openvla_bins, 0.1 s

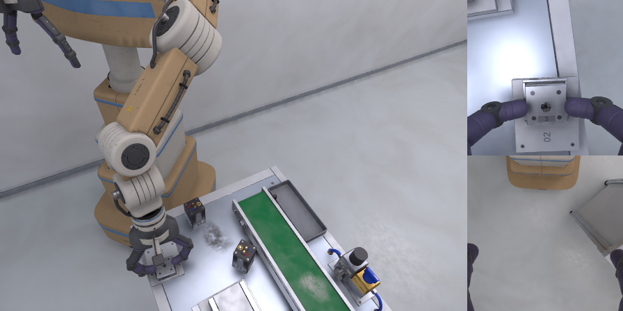R -403 -215 623, -4 65 75, 96 24 -16, 126, tips 0 -74 146, 0 74 147. L -147 240 626, 5 82 58, -93 25 -28, 31, tips 0 25 131, 0 -23 131. Camera 1461, 4 -66 -75

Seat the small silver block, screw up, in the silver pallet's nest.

128 128 128 128 128 128 255 128 128 128 128 128 128 128 129 130 128 128 128 34 128 128 128 128 128 128
